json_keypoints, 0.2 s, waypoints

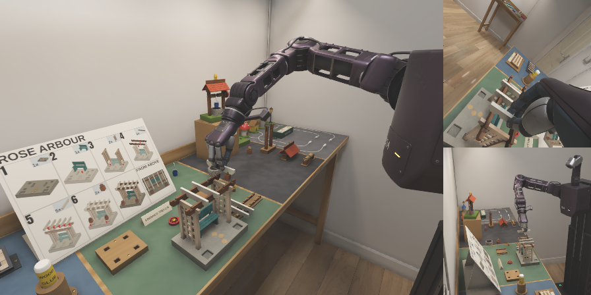R 478 -24 201, 1 5 -100, 41 91 5, 1, tips 12 32 104, 20 45 106, 6 46 105, -8 34 48, -17 32 45. Base. Camera 285 479 471, 33 -86 -38, -94 -35 -3
{"arm": {"points": [476.9, -30.4, 321.3, 473.6, -33.9, 201.0, 482.2, -14.9, 202.0], "thumb": [11.8, 32.1, 104.4], "index": [19.7, 45.0, 105.7], "middle": [5.6, 46.5, 104.9], "ring": [-7.7, 34.3, 48.3], "little": [-16.9, 32.1, 45.3]}, "base": [0.0, 0.0, 0.000]}

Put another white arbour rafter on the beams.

{"arm": {"points": [485.5, -9.7, 307.8, 482.3, -13.1, 187.5, 490.7, 5.1, 188.4], "thumb": [14.2, 48.6, 98.3], "index": [17.6, 35.4, 101.8], "middle": [4.5, 39.8, 101.9], "ring": [-7.9, 34.5, 47.9], "little": [-16.4, 32.0, 45.5]}, "base": [0.0, 0.2, 0.000]}
